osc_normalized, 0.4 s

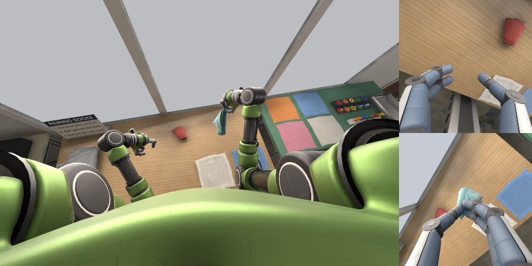R 513 -200 1186, 21 -2 -98, -64 -75 -12, 0, tips 0 -9 146, 12 3 147, -12 5 148. L 340 265 1101, 0 0 -100, 46 -89 0, 45, tips 0 32 145, 12 -31 146, -12 -31 146. Base. Head -5 66. Camera 92 -5 1821, 41 -4 -91, -9 -100 0

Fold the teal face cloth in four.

[-0.038, 0.183, 0.032, 0.041, -0.043, -0.024, 1.00, 0.000, 0.000, 0.000, 0.000, 0.000, 0.000, 0.000, 0.000, 0.000, 0.000, 0.000, 0.000, 0.000, 0.000, 0.000, 0.27, 0.000, 0.000, 0.000, 0.000, 0.000, 0.000, 0.000, 0.000, 0.000, 0.000, 0.000, 0.000, 0.000, 0.000]
